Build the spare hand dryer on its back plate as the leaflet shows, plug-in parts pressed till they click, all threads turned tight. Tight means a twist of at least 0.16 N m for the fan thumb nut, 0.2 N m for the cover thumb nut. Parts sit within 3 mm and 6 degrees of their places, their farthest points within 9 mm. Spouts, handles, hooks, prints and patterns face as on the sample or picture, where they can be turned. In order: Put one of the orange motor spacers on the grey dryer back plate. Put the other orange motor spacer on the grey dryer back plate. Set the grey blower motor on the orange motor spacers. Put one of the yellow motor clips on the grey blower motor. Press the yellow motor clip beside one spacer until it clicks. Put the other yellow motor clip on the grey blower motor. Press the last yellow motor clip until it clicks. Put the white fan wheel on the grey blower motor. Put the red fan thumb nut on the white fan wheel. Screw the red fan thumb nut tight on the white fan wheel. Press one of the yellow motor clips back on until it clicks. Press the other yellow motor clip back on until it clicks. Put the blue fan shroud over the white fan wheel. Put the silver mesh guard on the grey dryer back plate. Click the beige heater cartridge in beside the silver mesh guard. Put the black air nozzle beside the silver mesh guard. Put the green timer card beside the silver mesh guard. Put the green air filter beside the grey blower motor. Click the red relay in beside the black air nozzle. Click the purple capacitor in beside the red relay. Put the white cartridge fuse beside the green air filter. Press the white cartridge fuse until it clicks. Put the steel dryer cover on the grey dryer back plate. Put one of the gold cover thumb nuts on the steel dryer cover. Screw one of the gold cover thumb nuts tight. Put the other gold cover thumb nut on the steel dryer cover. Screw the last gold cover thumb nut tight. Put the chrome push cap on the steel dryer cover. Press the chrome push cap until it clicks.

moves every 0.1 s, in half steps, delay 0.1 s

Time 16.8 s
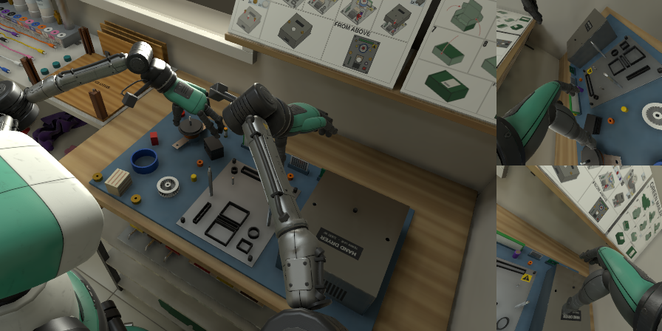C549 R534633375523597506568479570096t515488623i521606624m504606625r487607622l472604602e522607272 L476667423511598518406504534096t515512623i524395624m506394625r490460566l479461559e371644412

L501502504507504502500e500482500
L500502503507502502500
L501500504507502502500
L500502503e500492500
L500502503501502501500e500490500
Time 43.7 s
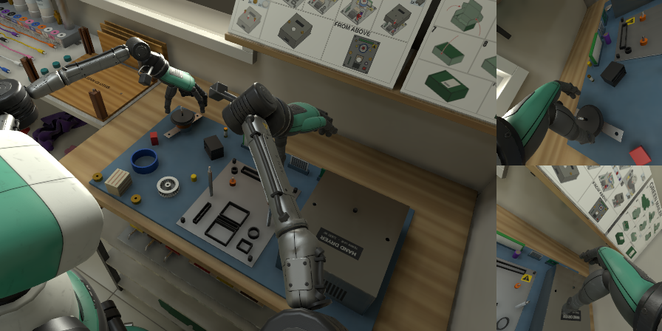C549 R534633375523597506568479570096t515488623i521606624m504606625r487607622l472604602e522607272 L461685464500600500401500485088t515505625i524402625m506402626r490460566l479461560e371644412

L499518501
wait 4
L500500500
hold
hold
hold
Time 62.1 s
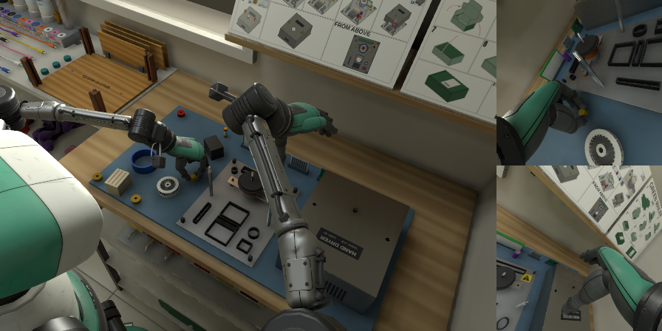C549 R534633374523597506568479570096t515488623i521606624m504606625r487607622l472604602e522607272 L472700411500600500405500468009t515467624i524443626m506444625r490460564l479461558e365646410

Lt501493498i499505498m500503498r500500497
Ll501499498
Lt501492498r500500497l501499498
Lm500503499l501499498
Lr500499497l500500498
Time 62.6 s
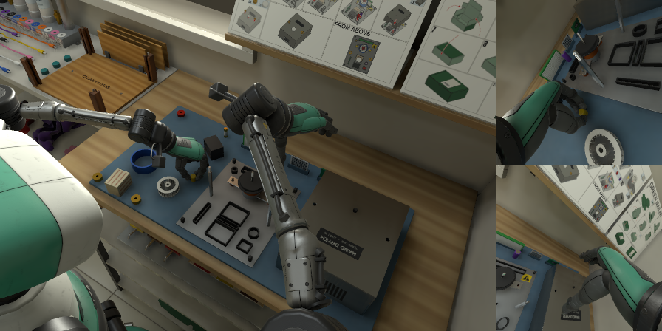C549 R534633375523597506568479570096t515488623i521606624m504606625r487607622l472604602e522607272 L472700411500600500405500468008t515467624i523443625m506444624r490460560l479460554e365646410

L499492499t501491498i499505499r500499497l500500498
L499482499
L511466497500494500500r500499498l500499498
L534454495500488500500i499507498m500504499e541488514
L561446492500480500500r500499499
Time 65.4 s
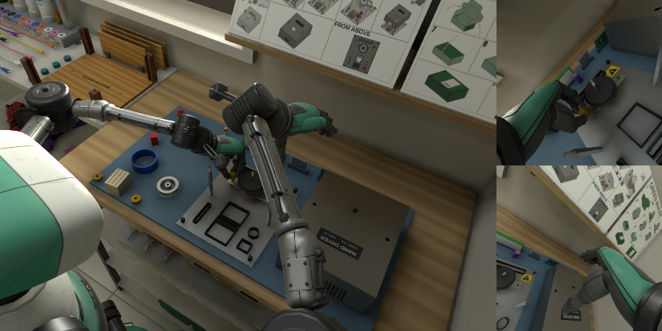C549 R534633374523597506568479570096t515488623i521606624m504606625r487607622l472604602e522607272 L499693407506600498422503438007t515466624i525443625m505445625r490457556l478458551e394647415

L501504501
L500504500
Lt502490497i497508497m501502499
hold
L500500500
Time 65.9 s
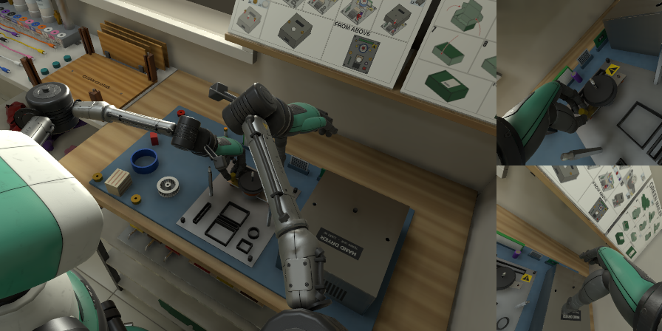C549 R534633374523597506568479570096t515488623i521606624m504606625r487607622l472604602e522607272 L500694407506600498422503438007t515467624i524443625m506445625r490457556l478458551e394647415

hold
hold
hold
L500502500
L499504499
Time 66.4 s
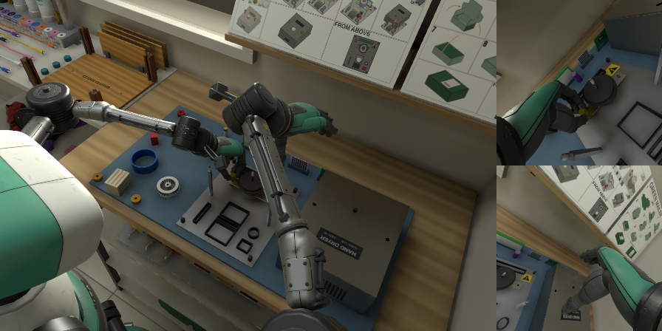C549 R534633374523597506568479570096t515488623i521606624m504606625r487607622l472604602e522607272 L500694408506600498422503438007t515467624i523443625m506445625r490457556l478458551e394647415

L499506499
L500506500
L500504500
hold
hold
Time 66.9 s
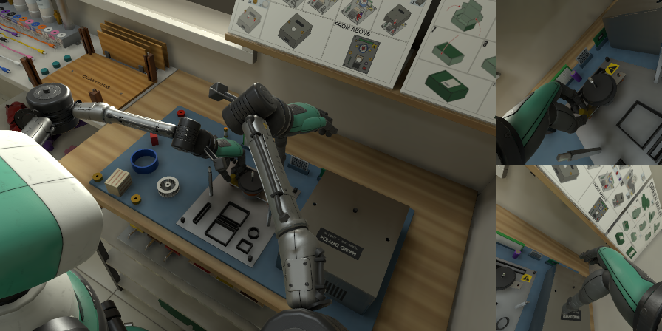C549 R534633374523597506568479570096t515488623i521606624m504606625r487607622l472604602e522607272 L500695407506600498422503438007t516467624i523443625m506445624r490457556l478458551e394648415

Lt500495499i499504499m500501500
Lt500501500i500501500m500501500
Li500499500m500499500
Lt500502500i500499500m500498500
Lt500502500i500498500m500497500
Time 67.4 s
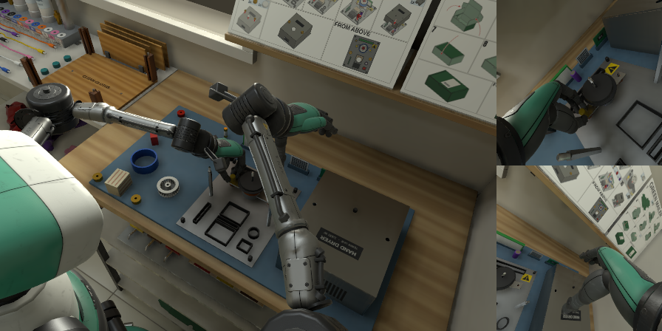C549 R534633374523597506568479570096t515488623i521606624m504606625r487607622l472604602e522607272 L500695407506600498422503438010t515469624i524441626m506445624r490457556l478458551e394648415

Lt500503500i500497500m500496500
Lt500505500i500492499m500491500r500502504l501502502
Lt500503500i500494500r500501503l500501503
Lt500501500i500496500m500494501r500502507l501502506
Ll500500504
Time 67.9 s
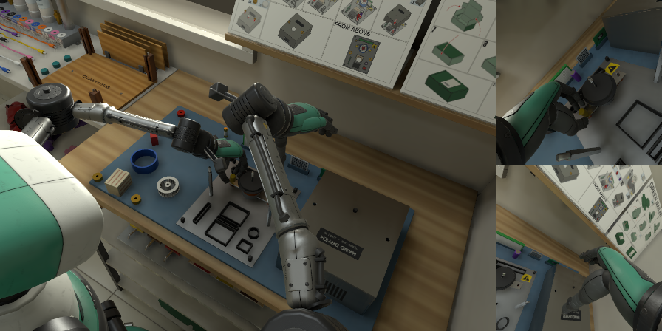C549 R534633374523597506568479570096t515488623i521606624m504606625r487607622l472604602e522607272 L500695407506600498422503438023t515473624i524434626m506435625r490459560l478460554e394648415

Lr500500504
Lr500500502l500500502
Lr500500502
hold
Lr500500502l501500501
L500488500500500503500t500505500i500495500m500495500r500501501
L501466499503500509500m500494500
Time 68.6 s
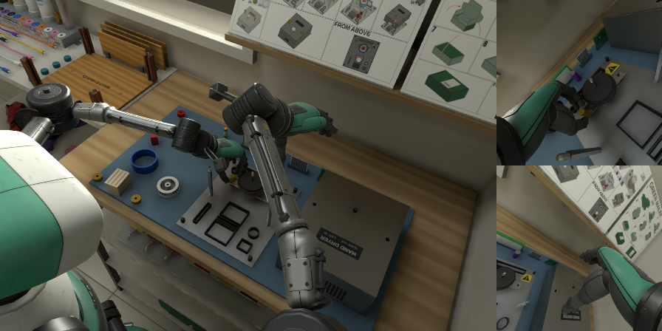C549 R534633375523597506568479570096t515488623i521606624m504606625r487607622l472604602e522607272 L499695407506600498422503438023t515472624i524434626m506434625r490459565l478460559e394647415

L508460503505500511500m500495500l500501501
L517476509
L522494515
L525500518
L519502515
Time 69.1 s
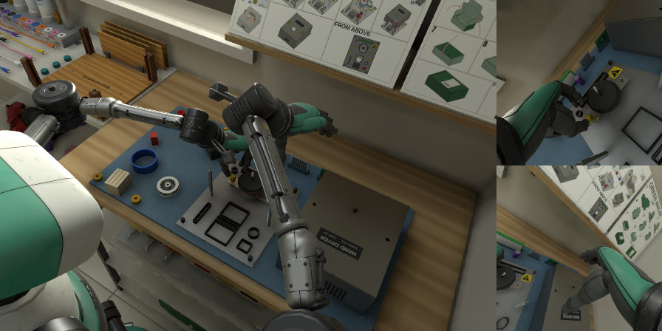C549 R534633374523597506568479570096t515488623i521606624m504606625r487607622l472604602e522607272 L503689410500600500422500438033t515477624i524429626m507429625r490460566l478461560e401645415

L510504507
L501504501
L499506499
L499510499
L499510499
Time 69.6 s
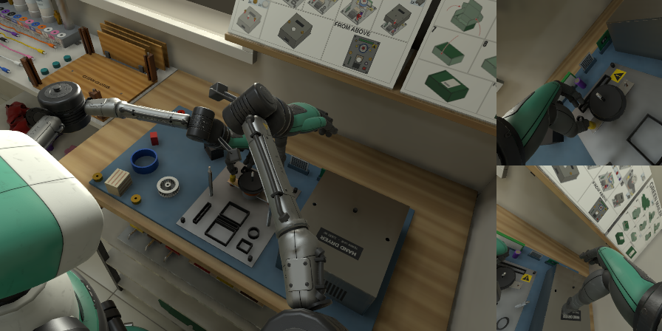C549 R534633374523597506568479570096t515488623i521606624m504606625r487607622l472604602e522607272 L505691411500600500422500438033t515477624i524429626m507429625r490460566l478461560e402646414

L500508500
hold
hold
Lt500501500
hold
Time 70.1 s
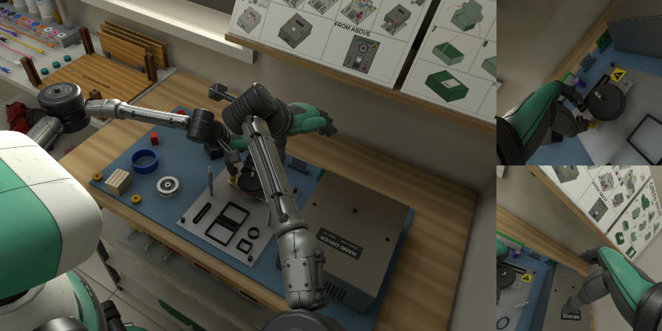C549 R534633374523597506568479570096t515488623i521606624m504606625r487607622l472604602e522607272 L505691411500600500422500438033t515478624i524429626m507429625r490460566l478461560e402646414

L499512499
L499518499
L499526499
L500534500t500501501e500504500
L499538501
hold
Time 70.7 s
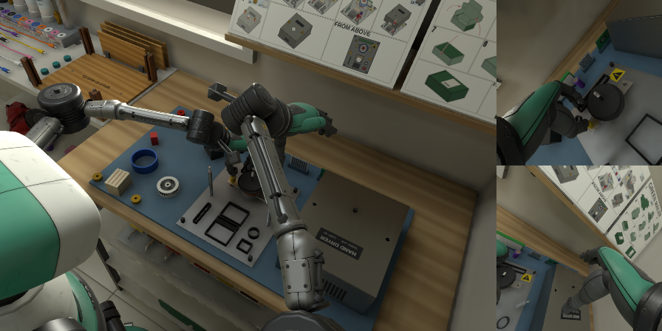C549 R533633374523597506568479570096t515488623i521606624m504606625r487607622l472604602e522607272 L505692411501600500422501438033t514477623i524429626m507429625r490460566l478461560e402646414

L497532503
L498526504t501503502
L498518504
L499510501t501503502
L499508501
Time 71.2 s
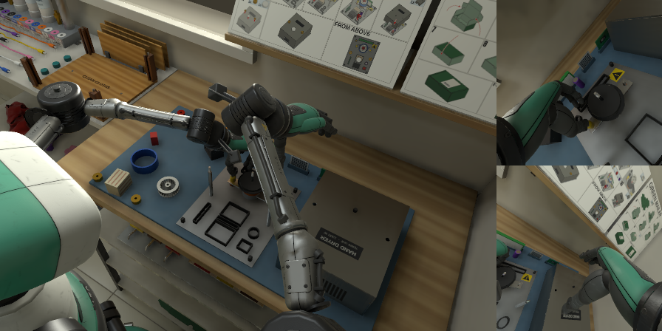C549 R534633374523597506568479570096t515488623i521606624m504606625r487607622l472604602e522607272 L505692411500600499422500438032t515477624i524429626m507429625r490460566l478461560e402646414

Lt501504501
hold
L499510499500500500500
Lt501503500
hold
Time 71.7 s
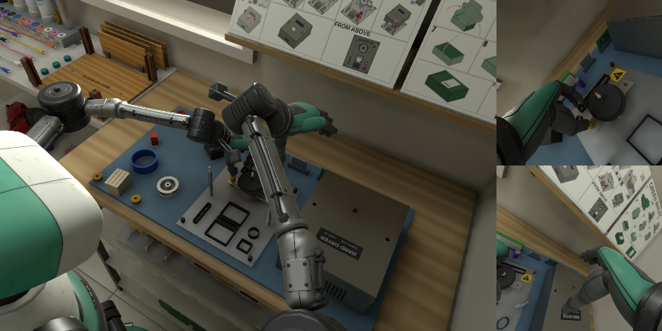C549 R534633374523597506568479570096t515488623i521606624m504606625r487607622l472604602e522607272 L505691411500600499422500438033t515477625i524429626m507429625r490460566l478461560e402646414

L499502499t500497500i500502500m500501500
L499490499t501492498i500504499m500503499l501500499
L493486496t501488498i499506499m500505499r500500497l501500497
L485488487t501485496i499507498m500506498
L476496481r500500497
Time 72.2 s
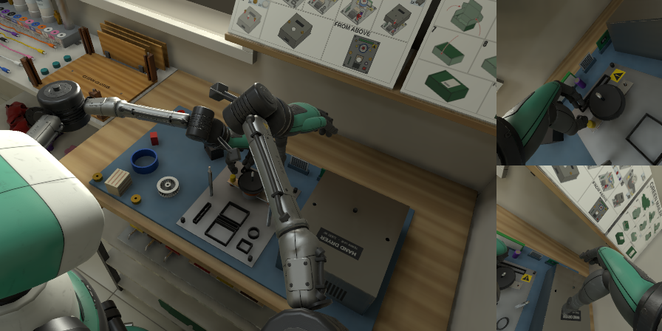C549 R534633375523597506568479570096t515488623i521606624m504606625r487607622l472604602e522607272 L504690411500600499422500438020t516468623i523434625m507432625r490460564l479461558e401645414

L476500481t499508502i501498501m500500501r500500502l500500502
L482502484r500500502l500500502
L490504493
L499508499r500499501l500500501
L500514500t500501500
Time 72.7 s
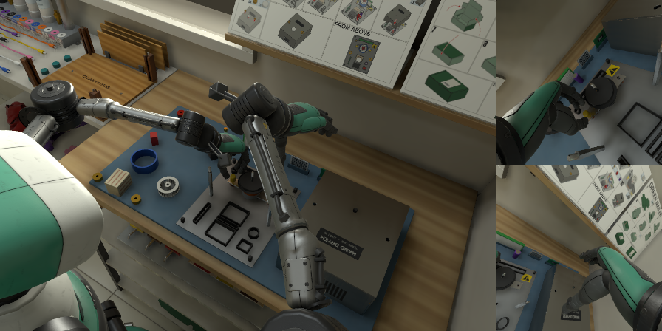C549 R534633374523597506568479570096t515488623i521606624m504606625r487607622l472604602e522607272 L500690407500600499422500438025t515474625i524433626m507433625r490460565l479461559e398646415

L500518500
L500520500
L500516500
hold
hold
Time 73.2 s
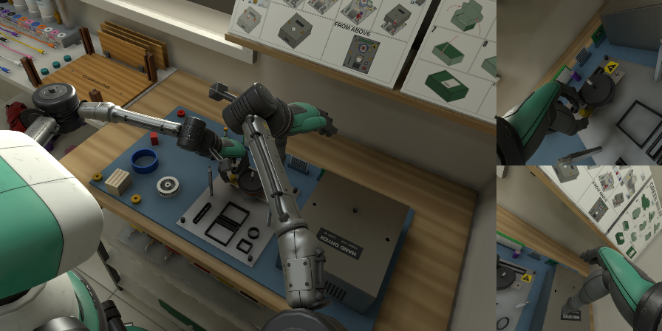C549 R534633375523597506568479570096t515488623i521606624m504606625r487607622l472604602e522607272 L500694407500600499422500438025t515474625i524433626m507433625r490460566l478461559e398647415

Lt500496500i500504500m500503500
Lt500494500i500506500m500505500
Li500506500m500505500
Lt500495500i500506500m500505500
Lt500495500i500506500m500505500
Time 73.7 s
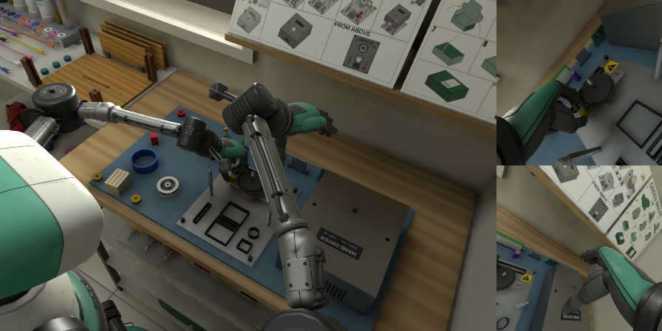C549 R534633374523597506568479570096t515488623i521606624m504606625r487607622l472604602e522607272 L500694407500600499422500438014t515468625i524439626m507438625r490460566l478461559e398647415

Lt500500499i500506500m500505500
L500500500i500506500m500505500
Lt500497499i499502499m500501499
Lt501491498i499503498m500502498r500500499
Lt501485497i498505498m499503498r500500497l501500498
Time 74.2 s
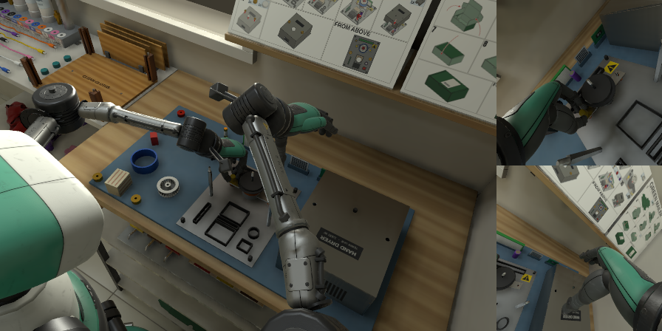C549 R534633375523597506568479570096t515488623i521606624m504606625r487607622l472604602e522607272 L500694407500600499422500438009t515468624i524444626m507442625r490460566l478461559e398647415

Lt502484496i498507498m499505498
Lr500500497l501499497
Li498508497r500500497
Ll501500497
Lr500500497l500500498
hold
L500498500i499507497r500499497l500500498
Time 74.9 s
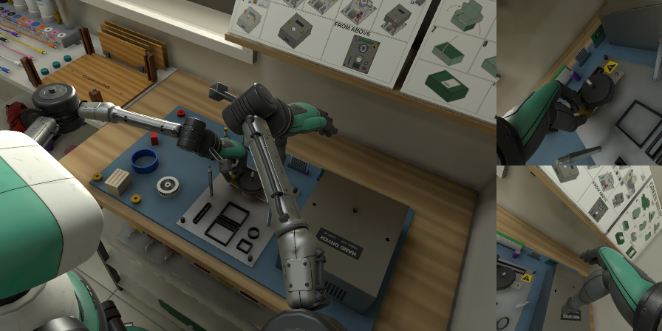C549 R534633374523597506568479570096t515488623i521606624m504606625r487607622l472604602e522607272 L500694407500600499422500438007t515466625i524444626m506442625r490460560l479460554e398647415

L500496500
Lr500499498l500499498
hold
Lr500499498l500499499
hold
Lt501490497i499505498m500504498l500499499
L500498500t500496499i500502499m500501499r500500501l500499500
L500500500t500501500i500499500m500499500l500500501
Lt500501500i500498500m500499500l500501501
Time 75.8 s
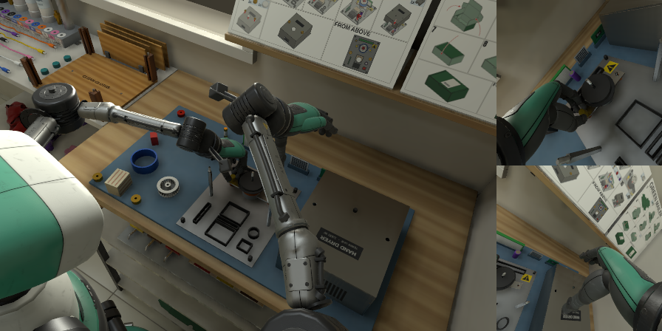C549 R534633375523597506568479570096t515488623i521606624m504606625r487607622l472604602e522607272 L500694407500600499422500438010t514467625i525443625m506441625r490458557l478459552e398647415

Lt500502500i500498500m500498500
L500502500t500502500i500497500m500497500
Lt500505500i500492500m500494500r500501501l501500501
Li499491500r500500503
Li499494500m500496500r500501504l501502503
Ll500501505
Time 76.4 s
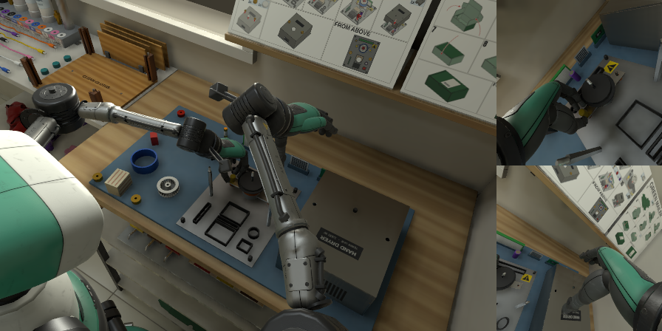C549 R534633375523597506568479570096t515488623i521606624m504606625r487607622l472604602e522607272 L500695407500600499422500438022t514472625i524434625m506435625r491459559l479460553e398647415

Lt501500499
Li500501500r500500502l500500503
hold
Lr500500502l501500502
L500498500r499500502
hold
Lr500500502
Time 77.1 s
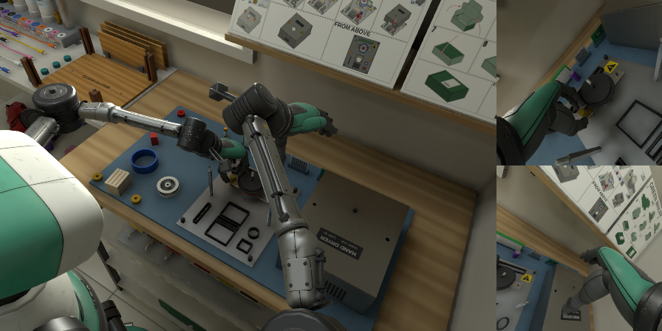C549 R534633374523597506568479570096t515488623i521606624m504606625r487607622l472604602e522607272 L500694407500600499422500438023t515472624i524434625m506434625r490460565l479461560e398647415

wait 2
R507502490499500501500 L500486500t500501500i500498500m500498500
R515504478498498504500 L499468501e503482500
R529508458498498507500 L503442509500504500500e499474501
R543512440497498511500 L507424521500510500500e499472501
R553518425497496514500 L514426550500522500500e497478500
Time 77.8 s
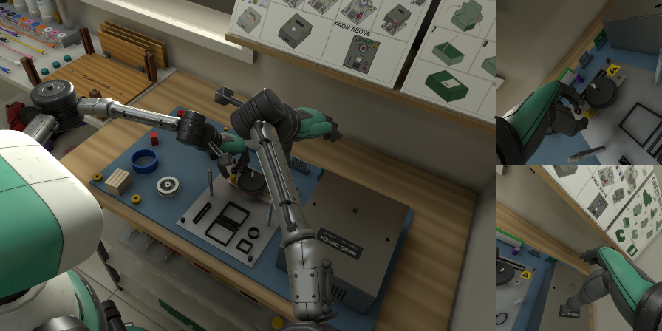C549 R538634369520598505568482571096t515488623i521606624m504606625r487607622l472604602e525610264 L500686408500600499421500439025t515473624i524433625m506432625r490460566l479461560e398643415

R559520417495496515500 L522440578500532500500e500484500
R560518415495496515500 L527458593501538499500
R559522417494496517500e508530429 L527478596501540499500
R557518424494496514500 L527500596501542499500
R550514431495498513500 L526524597501540499500
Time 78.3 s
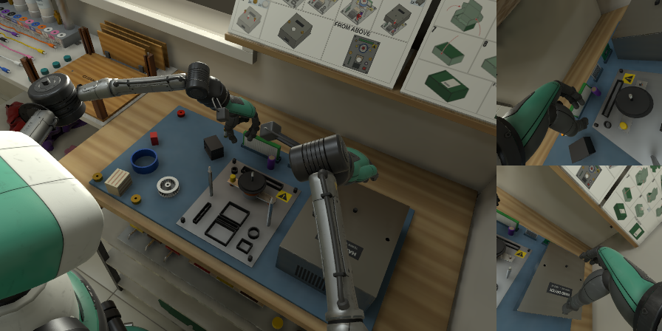C549 R552640347506600502567495574096t515488623i521606624m504606625r487607622l472604602e528618245 L506675430500600499406500465026t515473624i524433625m506432625r490460566l479461560e402641415

R535510450497498508500 L526546594501538499500
R522506471497498506500 L525558590501538499500
R510504488 L522562578501534499500
L517558564501526499500
L509548536501516499500
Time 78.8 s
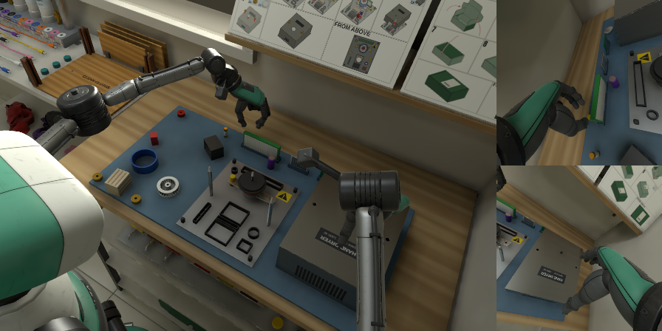C549 R559642338500600500566500575096t515488623i521606624m504606625r487607622l472604602e528621240 L513687452500600499400500498026t515473624i524433625m506432625r490460566l479461560e421647409

L504534513
L500518503
hold
hold
hold
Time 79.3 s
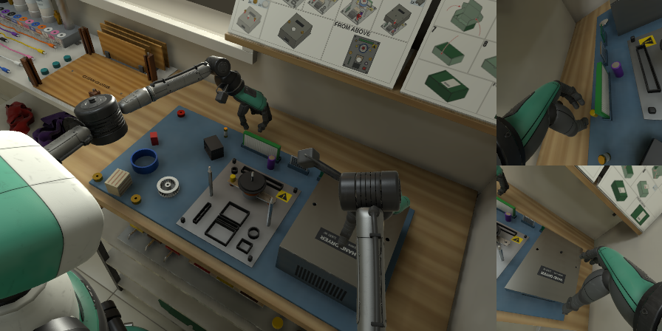C549 R559642338500600500566500575096t515488623i521606624m504606625r487607622l472604602e528621240 L513693455500600500400500502026t515473624i524433625m506432625r490460566l479461560e424648407

hold
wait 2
L496504493
L495510486
L492518483501500501500
L493522484
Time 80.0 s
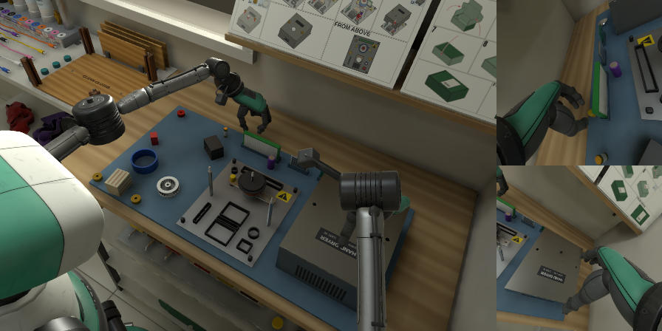C549 R559642338500600500566500575096t515488623i521606624m504606625r487607622l472604602e528621240 L513695453500600500400500502026t515473624i524433625m506432625r490460566l479461560e420650409

L496524490
L499522496
L500512500
hold
hold
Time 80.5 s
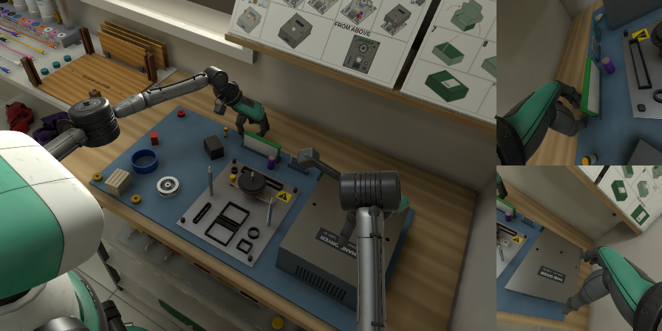C549 R559642338500600500566500575096t515488623i521606624m504606625r487607622l472604602e528621240 L512700452500600500400500502026t515473624i524433625m506432625r490460566l479461560e419652409

hold
Lt500496500i500505500m500505500
hold
Li500505500m500505500
Lt500497501i500505500m500505500
Li500505500m500505500
Lt500497500i500505500m500505500
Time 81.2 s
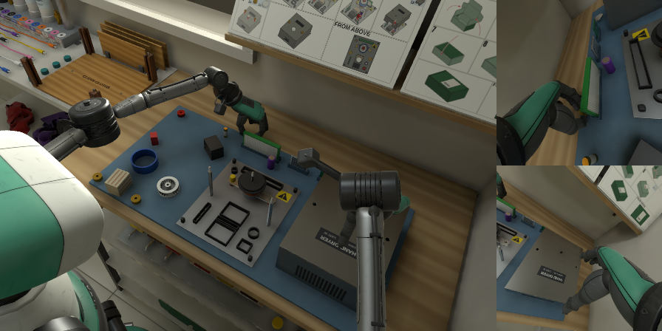C549 R559642338500600500566500575096t515488623i521606624m504606625r487607622l472604602e528621240 L512700452500600500400500502015t515469624i524439626m506439625r490460566l479461560e419652409

Lt500494500i500506500m500505500
Lt500496500i500504500m500505500
Lt500499500i500500499m500505500
Lt501494498i499503499m500502499
Lt501489496i499505498m500503497r500500498l500500498
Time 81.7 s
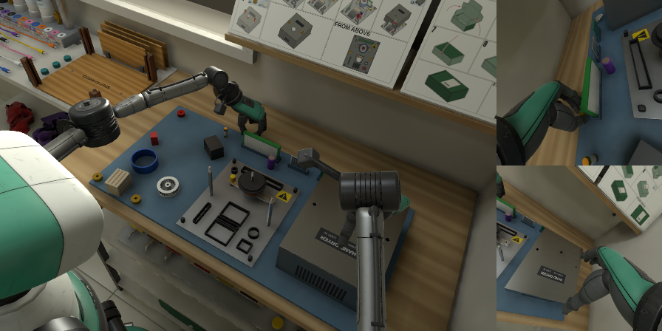C549 R559642338500600500566500575096t515488623i521606624m504606625r487607622l472604602e528621240 L512700452500600500400500502009t515468625i524442626m506445626r490460566l479461560e419652409

Lr500500497l500500497
Li499506498
Lt501492497r500500497l501500497
Lt501492498r500500497
hold
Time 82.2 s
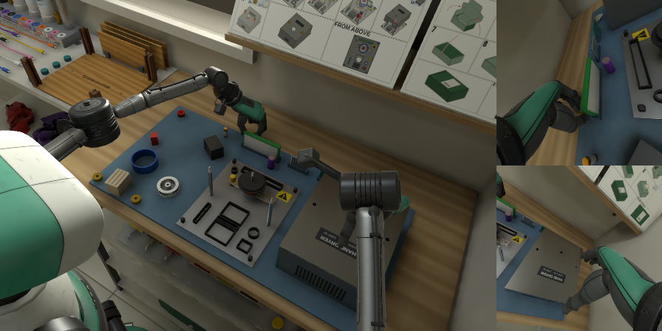C549 R559642338500600500566500575096t515488623i521606624m504606625r487607622l472604602e528621240 L512700452500600500400500502008t515466624i524443626m506444625r491460562l479461556e419652409

Lt501491498r500500497l500500498
L500492500l500500498
L500480500t501490497r499500497l500500498e499486501
L504464496500498500500r499499498l500499498e500478503
L513452490500492500500i498506498
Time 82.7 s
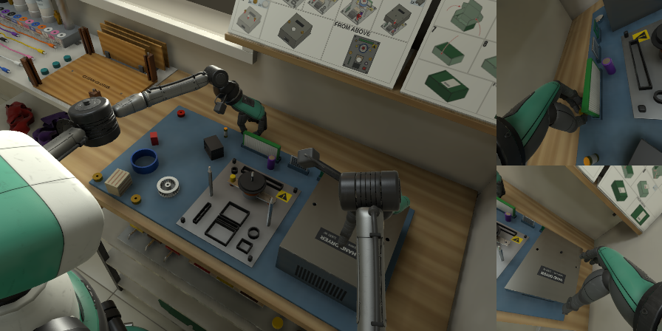C549 R559642338500600500566500575096t515488623i521606624m504606625r487607622l472604602e528621240 L512697452500600500400500502008t515466624i524443626m506444625r490460558l479461553e418650410

L524448485500484500500t501490497m500504498r500499499
L534448481500478500500r500499499l500499499
L536454474500476500500t501489497i499507498
L533460466500476500500r500499499l500499499
L525470454500480500500r500499499
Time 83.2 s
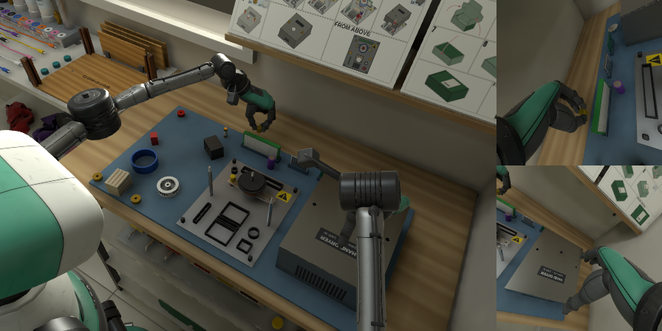C549 R559642338500600500566500575096t515488623i521606624m504606625r487607622l472604602e528621240 L520685447500600500401500486007t515466624i524443626m506444625r490459557l478459552e421644409

L513486435500484500500i498507497m500505498r500498499
L505496424500486500500t501488496e471492511
L502502421500486500500e476490509
L501500422500488500500
L502502421499488501500
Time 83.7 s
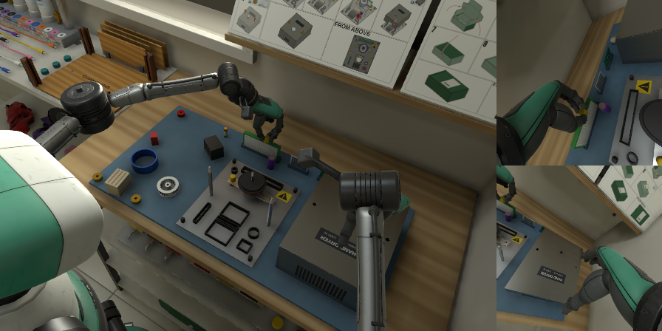C549 R559642338500600500566500575096t515488623i521606624m504606625r487607622l472604602e529621240 L523682429500600501404500472007t515466624i524443626m507444625r490457556l478458551e416642411

L502500421499486501500
L502502421499486501500
L502500421500488500500
L502500421500488500500
L502502421499488501500
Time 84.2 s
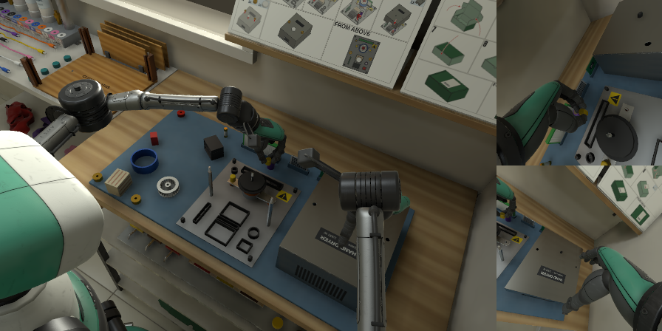C549 R559642338500600500566500575096t515488623i521606624m504606625r487607622l472604602e528621240 L524683408500600501408501461007t515466624i524443626m507444625r490457556l478458551e417641411

L501502422499488501500e521490491
L502510432500490500500e521492491
L500524453500492500500
L501538475
L500534492
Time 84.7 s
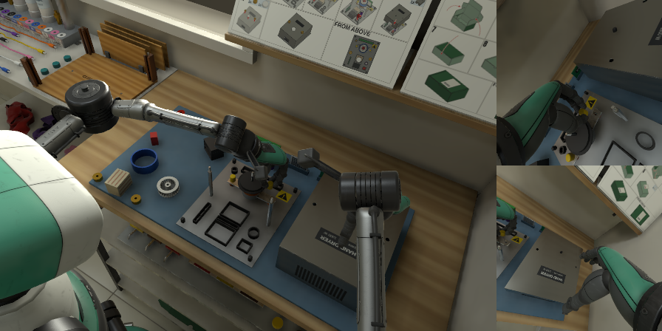C549 R559642337500600500566500575096t515488623i521606624m504606625r487607622l472604602e528621240 L524686392500600500412500453007t515466624i524443626m507444625r490457556l478458551e421642409

L501524499
R499498499
hold
hold
L499500501
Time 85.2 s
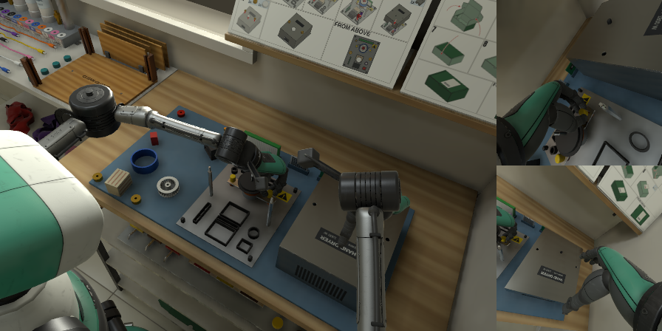C549 R559642337500600500566500575096t515488623i521606624m504606625r487607622l472604602e528621240 L524691391500600500412500453007t515466624i524443626m507444625r490457556l478458551e422643409

hold
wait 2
L501500499
L506502497
L509502497
L507502499
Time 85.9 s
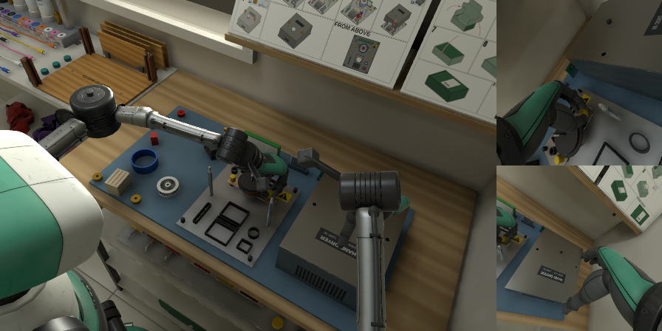C549 R559642337500600500566500575096t515488623i521606624m504606625r487607622l472604602e528621240 L525691391500600500412500453007t515466624i524443626m507444625r490457556l478458551e422643408

L503504500
L501506501
L500506503
L500504503
L501504501
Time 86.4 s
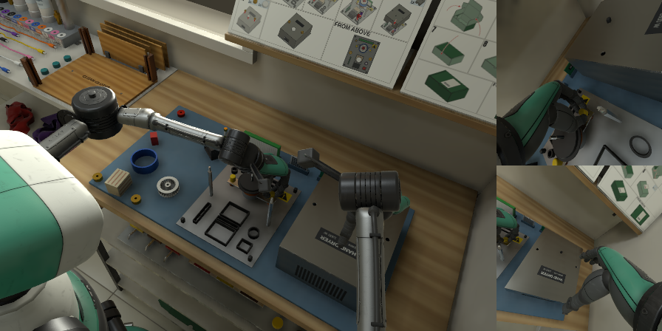C549 R559642337500600500566500575096t515488623i521606624m504606625r487607622l472604602e528621240 L526692392500600500412500453007t515466624i524443626m507444625r490457556l478458551e423644408

L500504500t502488497m499505498
L499504499
hold
L500500500
hold
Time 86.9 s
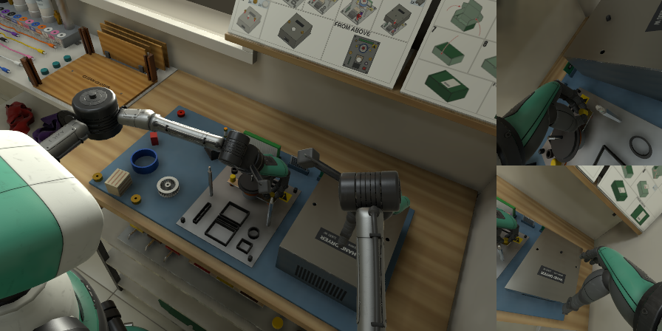C549 R559642337500600500566500575096t515488623i521606624m504606625r487607622l472604602e528621240 L526693392500600500412500453007t515466625i524443626m506444625r490457556l478458551e423644408

hold
hold
L500502500
L500504500
L500506500
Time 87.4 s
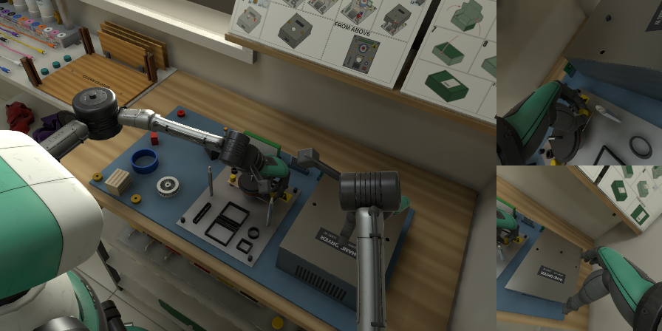C549 R559642337500600500566500575096t515488623i521606624m504606625r487607622l472604602e528621240 L526694392500600500412500453007t515466625i524443626m506444625r490457556l478458551e423645408

L500506500
hold
hold
Lt501491497i499505498m500503499
Lt500497499i500502499m500501499
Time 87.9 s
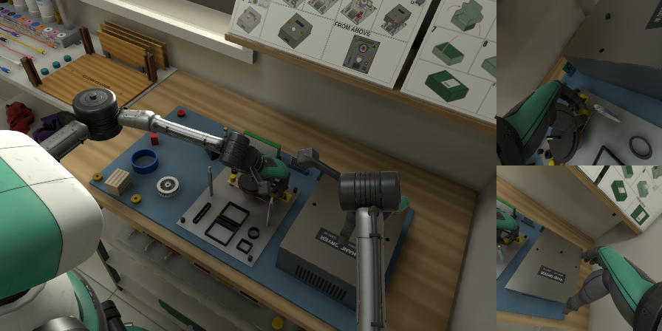C549 R559642337500600500566500575096t515488623i521606624m504606625r487607622l472604602e528621240 L526694392500600500412500453007t515466625i524443625m506444625r490457556l478458551e423645408

Lt500501500i500499500m500499500
Lt500501500i500499500
Lt500502500i500498500m500498500
Lt500502500i500497500m500497500
Lt500505500i500493500m500492500r500501501l500501501
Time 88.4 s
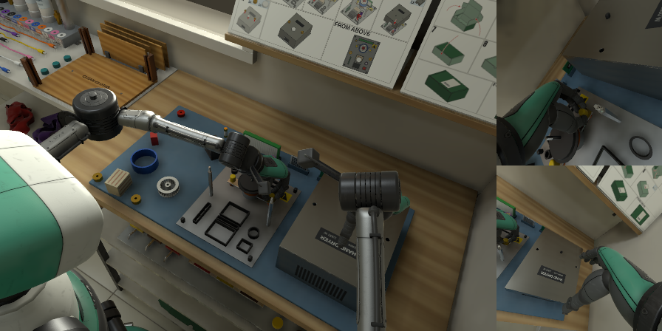C549 R559642337500600500566500575096t515488623i521606624m504606625r487607622l472604602e528621240 L526695392500600500412500453012t515469625i524441625m506442625r490457556l478458551e423645408

Lm500492500r500501502l500500503
Lt500503500r500502506l500501503
Lr500501504l501503504
Lt500499500r500502507l501502505
Ll500500503
